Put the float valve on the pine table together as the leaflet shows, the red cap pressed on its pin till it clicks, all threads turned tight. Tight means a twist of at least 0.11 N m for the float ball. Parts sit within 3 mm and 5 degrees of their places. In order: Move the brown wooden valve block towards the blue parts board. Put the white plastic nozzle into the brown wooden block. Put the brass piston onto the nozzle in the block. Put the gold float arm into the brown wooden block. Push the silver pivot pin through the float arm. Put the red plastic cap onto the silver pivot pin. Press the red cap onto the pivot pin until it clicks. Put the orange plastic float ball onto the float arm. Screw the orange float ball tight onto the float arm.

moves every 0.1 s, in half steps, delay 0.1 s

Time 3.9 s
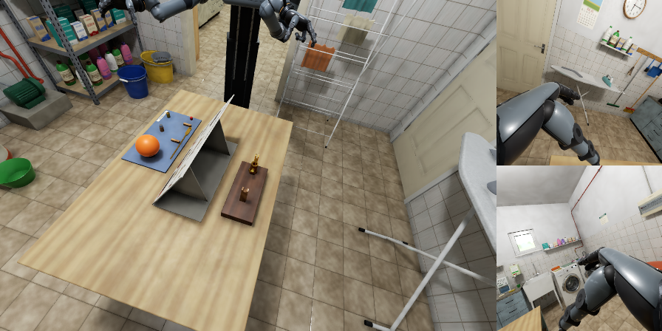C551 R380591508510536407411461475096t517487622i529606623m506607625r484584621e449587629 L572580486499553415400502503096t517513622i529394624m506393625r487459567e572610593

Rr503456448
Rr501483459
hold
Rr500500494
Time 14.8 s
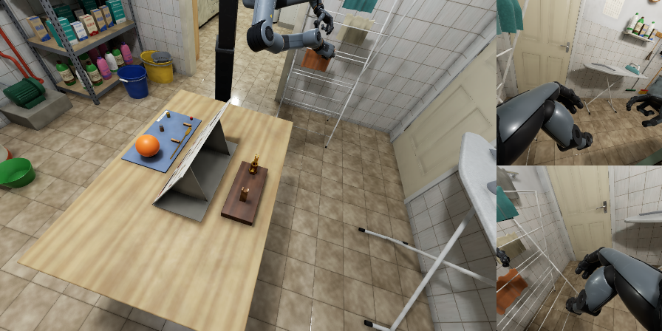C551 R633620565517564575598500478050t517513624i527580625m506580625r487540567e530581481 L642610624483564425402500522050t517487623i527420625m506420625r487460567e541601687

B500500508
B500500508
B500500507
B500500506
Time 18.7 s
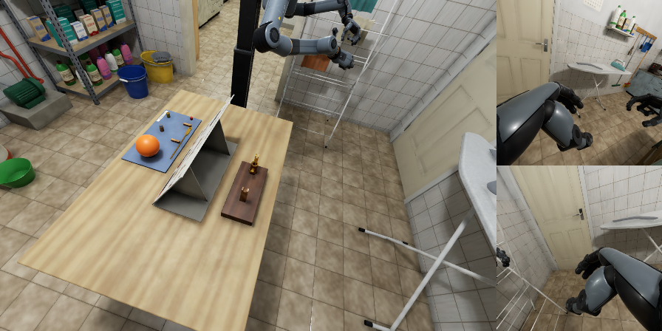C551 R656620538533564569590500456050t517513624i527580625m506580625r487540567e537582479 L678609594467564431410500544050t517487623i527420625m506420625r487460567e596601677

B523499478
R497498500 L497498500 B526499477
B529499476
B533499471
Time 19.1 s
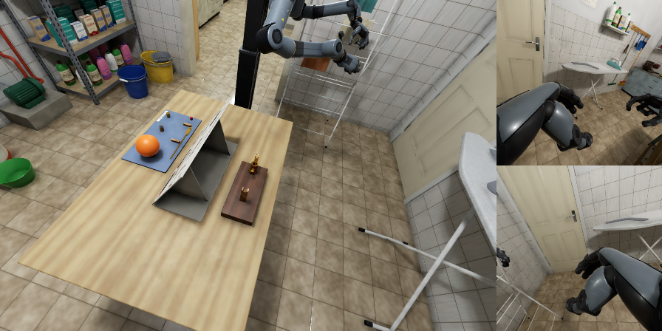C551 R663620529538564566587500450050t517513624i527580625m506580625r487540567e540581478 L688609583462564434413500550050t517487623i527420625m506420625r487460567e613601671

B537499467
B540499464
L500500497 B544498461
R499500498 B547498458
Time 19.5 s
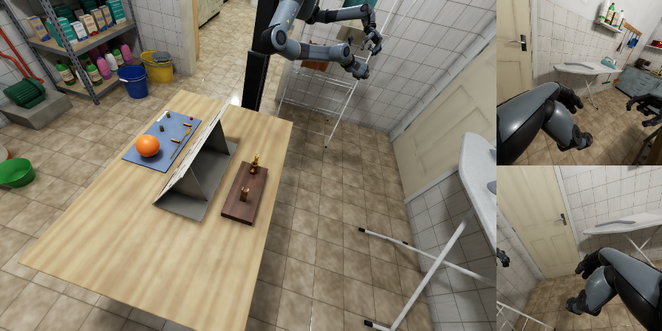C551 R672620514545564562581500442050t517513624i527580625m506580625r487540567e545581475 L703610565455564438419500558050t517487623i527420625m506420625r487460567e639601659

B549498456
B552498454
B555497451
B558497449
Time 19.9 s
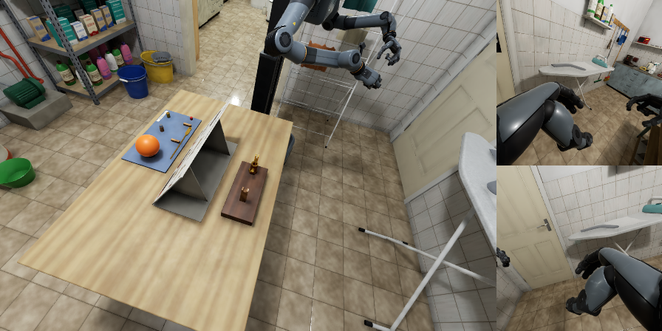C551 R681620492553564555572500431050t517513624i527580625m506580625r487540567e550581472 L719610538447564445428500569050t517487623i527420625m506420625r487460567e669601640

B560497447
B562497445
L500500497 B564496442
B567496440
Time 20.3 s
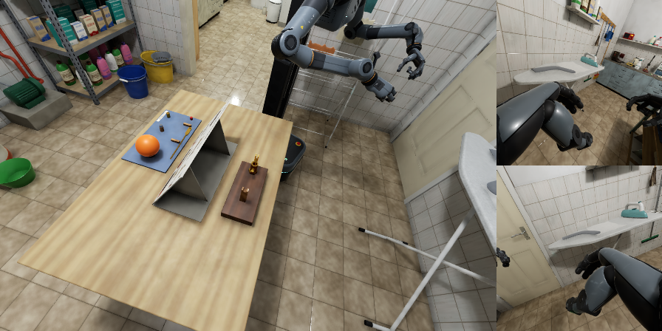C551 R689620465561564546560500420050t517513624i527580625m506580625r487540567e556581467 L734610504439564454440500580050t517487623i527420625m506420625r487460567e702601612

B568496440
B570496439
B570495437
B572495436
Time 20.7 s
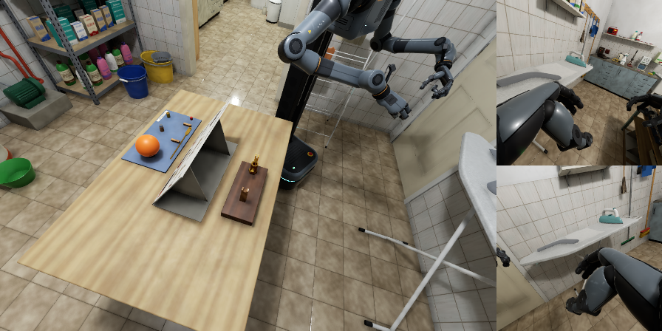C551 R691620432569564533544500410050t517513624i527580625m506580625r487540567e561581460 L743610462431564467457500590050t517487623i527420625m506420625r487460567e733601574

B573495436
B574495436
B575495433
B575495434
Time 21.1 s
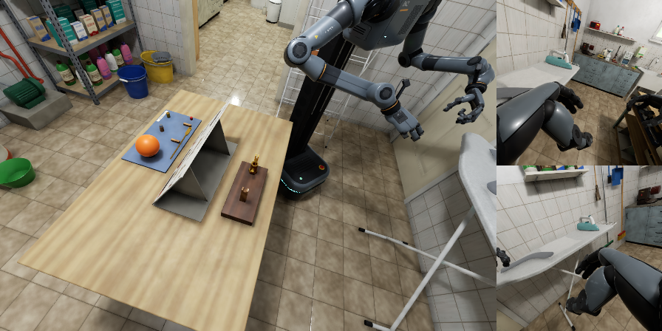C551 R687620398574564518524500403050t517513624i527580625m506580625r487540567e565581451 L743610417426564482476500597050t517487623i527420625m506420625r487460567e757601529

B575495434
B575495434
B575495434
B574495434
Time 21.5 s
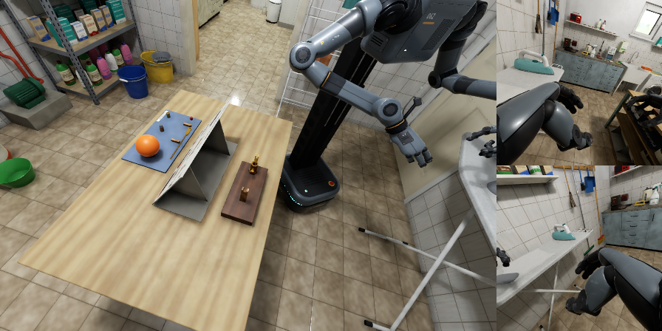C551 R676620365576564503504500400050t517513624i527580625m506580625r487540567e568581442 L735610372423564497496500600050t517487623i527420625m506420625r487460567e771601478

R497500500 B574495434
B573495436
B572495437
B572495438
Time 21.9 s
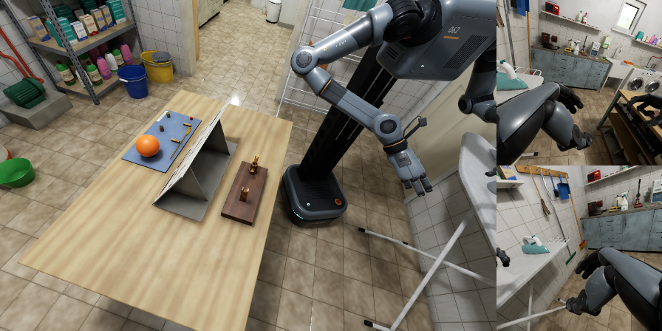C551 R658620335575564487483500401050t517513624i527580625m506580625r487540567e568581433 L717610329424564513517500599050t517487623i527420625m506420625r487460567e774601427

B570495440
B568496442
B567496443
B565496445
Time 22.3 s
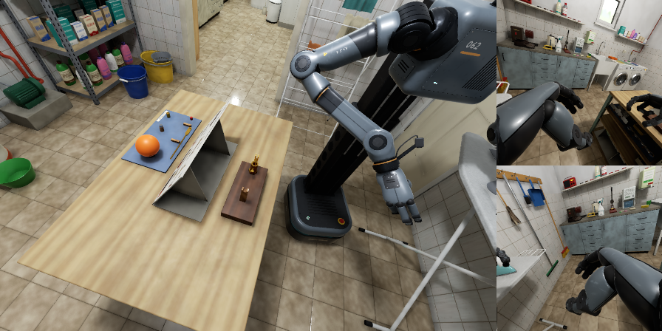C551 R636620311571564473464500407050t517513624i527580625m506580625r487540567e566581424 L693610294428564527536500593050t517487623i527420625m506420625r487460567e768601378

B562496447
B560497450
B558497452
B556497454
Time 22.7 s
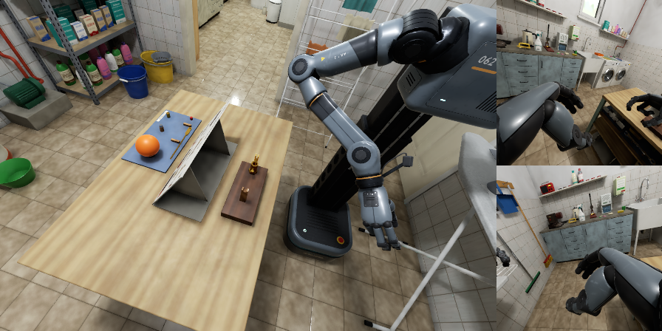C551 R612620293566564461449500414050t517513624i527580625m506580625r487540567e564581417 L666610266434564539551500586050t517487623i527420625m506420625r487460567e755601338

B554498455
R500500500 B550498460
B547498461
B545498462
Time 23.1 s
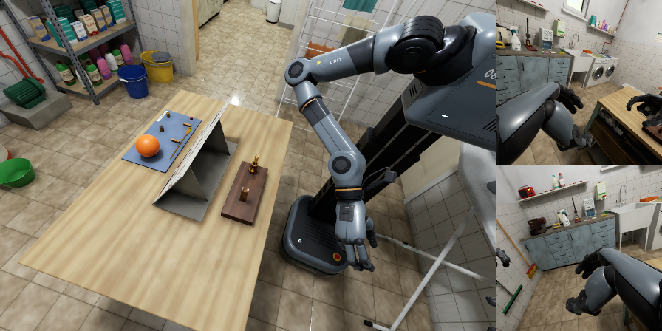C551 R591620281559564452437500422050t517513624i527580625m506580625r487540567e561581411 L640610247441564549563500577050t517487623i527420625m506420625r487460567e738601306

B541499467
L501498502 B537499470
B534499472
B531499475
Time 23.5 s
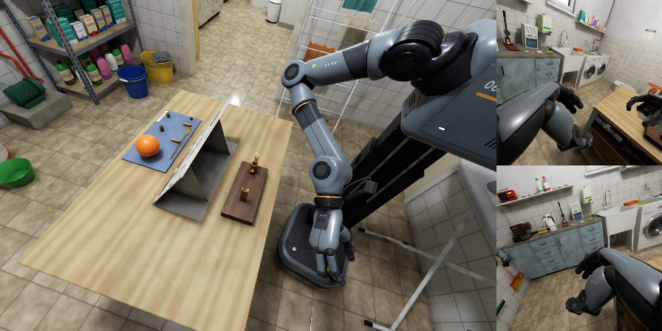C551 R573620275554564445429500430050t517513624i527580625m506580625r487540567e558581407 L618610235447564555572500570050t517487623i527420625m506420625r487460567e723601284

B528500479
L501500502 B524500482
R503498500 L503500500 B520500484
R503498500 B517500485
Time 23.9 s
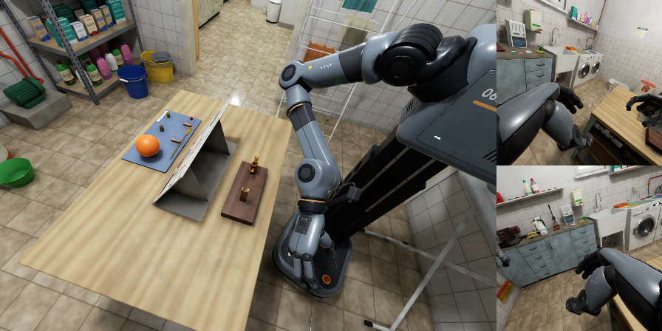C551 R561620271550564442424500435050t517513624i527580625m506580625r487540567e555581404 L604610229451564558576500565050t517487623i527420625m506420625r487460567e713601270

B513500488
B509500491
B505500494
B502500495
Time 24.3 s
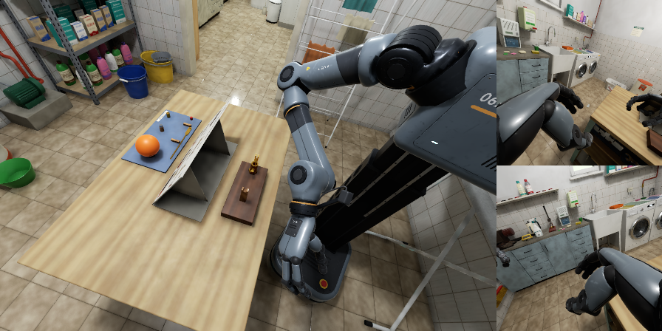C551 R556620269548564441422500437050t517513624i527580625m506580625r487540567e554581403 L597610226452564560578500563050t517487623i527420625m506420625r487460567e709601266

B500500491
B500500483
B500500472
B500500463
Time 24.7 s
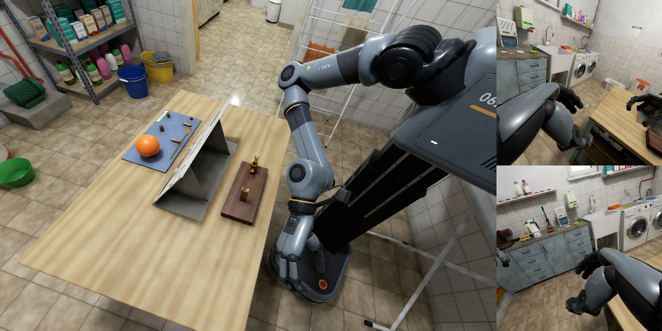C551 R554620272546564439420500440050t517513624i527580625m506580625r487540567e557581407 L594610227454564561580500560050t517487623i527420625m506420625r487460567e705601263

L497500503 B500500455
R500500503 B500500449
R500500503 B499500441
L498500501 B499500435
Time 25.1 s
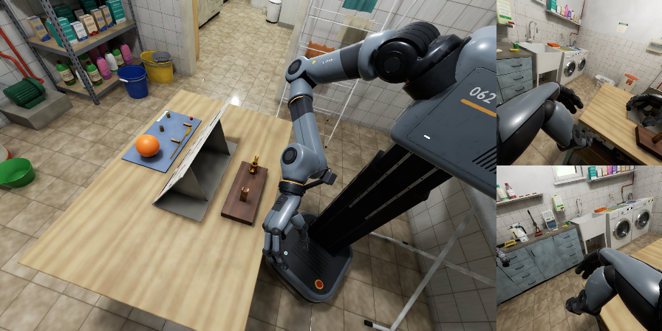C551 R545620286537564433413500452050t517513624i527580625m506580625r487540567e568581421 L578610237463564567588500548050t517487623i527420625m506420625r487460567e693601256

B500500429
B500500425
R498500501 B500500422
B500500419
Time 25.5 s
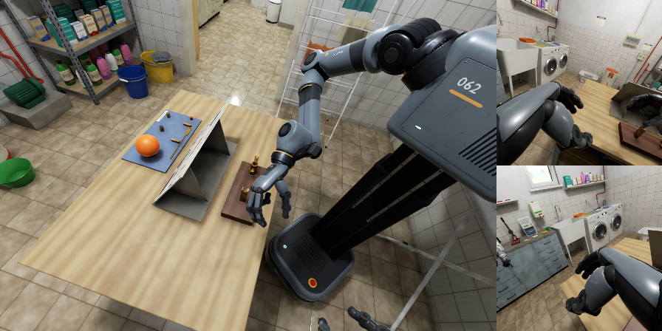C551 R536620311522564427404500471050t517513624i527580625m506580625r487540567e587581437 L557610255478564573596500528050t517487623i527420625m506420625r487460567e672601249

L501498502 B499500418
B499500420
B500500420
B500500422
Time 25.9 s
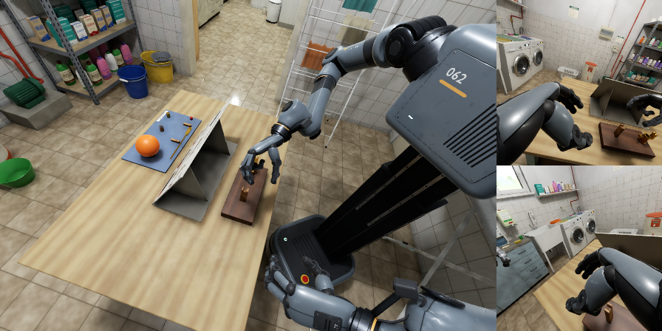C551 R532620340503564424400500495050t517513624i527580625m506580625r487540567e612581450 L539610281497564576600500504050t517487623i527420625m506420625r487460567e649601246

B499500427
B499500432
B500500438
B500500445
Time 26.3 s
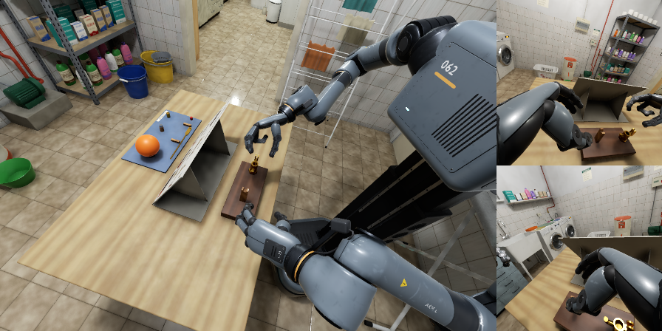C551 R534620366487564425402500517050t517513624i527580625m506580625r487540567e636581456 L528610307514564575598500482050t517487623i527420625m506420625r487460567e629601249

L500500497 B500500452
B500500460
R500500497 B500500470
R500500497 B499500480
